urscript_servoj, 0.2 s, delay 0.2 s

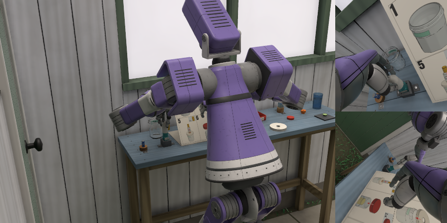R joints 46 54 -35 128 66 -62 -46, 420 -125 150, 43 -1 -90, 2 100 0, 18, tips 15 23 124, 15 70 125, 6 43 74, -10 40 66. L joints 71 34 -69 116 23 -95 80, 479 80 116, 0 -1 -100, -98 -20 0, 20, tips 16 -29 124, 23 -65 125, 4 -64 125, -10 -43 55. Torso joints 471. Base. Camera -1179 708 863, 87 -34 -36, -37 -93 -3
servoj([0.7944, 0.9364, -0.6059, 2.2322, 1.1481, -1.0857, -0.8007]) # right
rq_move(206) # right
set_thumb([0.015, 0.023, 0.124]) # right
set_index([0.015, 0.070, 0.125]) # right
set_middle([0.006, 0.043, 0.074]) # right
set_ring([-0.010, 0.040, 0.066]) # right
servoj([1.2470, 0.5908, -1.2058, 2.0328, 0.3959, -1.6598, 1.3969]) # left
rq_move(202) # left
set_thumb([0.016, -0.029, 0.124]) # left
set_index([0.023, -0.065, 0.125]) # left
set_middle([0.004, -0.064, 0.125]) # left
set_ring([-0.010, -0.043, 0.055]) # left
set_torso([0.471])
set_base([0.000, 0.000, 0.0000])

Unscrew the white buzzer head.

servoj([0.7952, 0.9367, -0.6052, 2.2316, 1.1498, -1.0854, -0.8016]) # right
rq_move(207) # right
set_thumb([0.015, 0.024, 0.125]) # right
servoj([1.4082, 0.3993, -1.3621, 1.8318, 0.5300, -2.0212, 2.0357]) # left
rq_move(242) # left
set_thumb([0.018, -0.060, 0.110]) # left
set_index([0.021, -0.048, 0.119]) # left
set_middle([0.005, -0.049, 0.118]) # left
set_ring([-0.010, -0.042, 0.056]) # left
set_base([0.000, 0.000, 0.0001])
